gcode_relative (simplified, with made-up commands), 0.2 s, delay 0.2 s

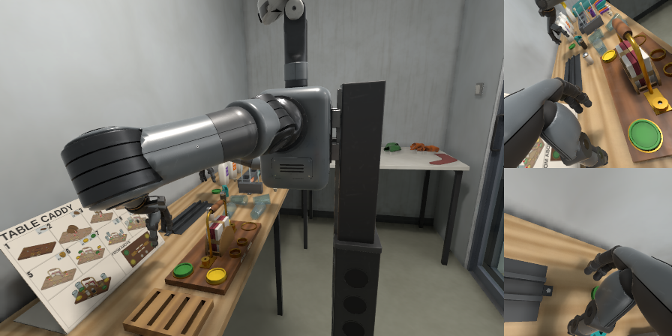R 596 -461 123, -13 3 -99, 88 -45 -13, 76, tips 16 0 124, 28 92 125, 6 93 125, -13 40 66. L 458 140 152, -2 -1 -100, -24 97 0, 72, tips 17 -2 123, 28 -90 125, 6 -91 124, -13 -40 66. Base. Camera -45 722 545, 30 -91 -27, -95 -29 -6

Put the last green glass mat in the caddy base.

T1 G91 G1 X6.6 Y-29.9 Z-10.2 A-0.8 B-1.3 C-8.2 S75.8
T2 G91 G1 X0.0 Y0.0 Z0.0 A0.0 B0.0 C0.0 S72.6
